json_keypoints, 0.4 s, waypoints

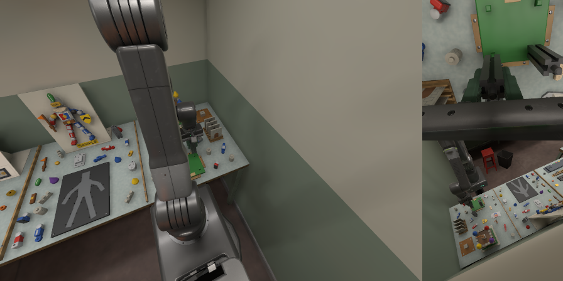R 380 -131 120, 0 0 -100, 1 100 0, 27. Base. Camera -98 -31 744, 58 -25 -77, -39 -92 0
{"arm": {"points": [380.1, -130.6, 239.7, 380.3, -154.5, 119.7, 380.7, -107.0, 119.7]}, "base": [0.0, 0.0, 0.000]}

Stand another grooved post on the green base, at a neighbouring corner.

{"arm": {"points": [378.3, -129.5, 229.7, 378.5, -148.2, 109.7, 378.8, -111.7, 109.6]}}
